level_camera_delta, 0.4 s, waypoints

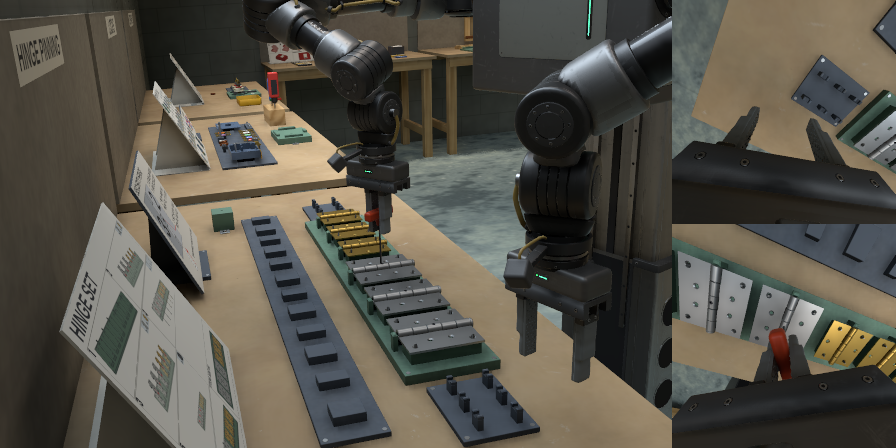R 56 399 1199, 0 100 0, -73 0 69, 15. L 228 411 718, 0 100 0, -54 0 84, 66. Base. Camera 514, -2 31 95, 100 6 0

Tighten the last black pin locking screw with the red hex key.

R500502500500540500485 L499500500500500500500 B500500500
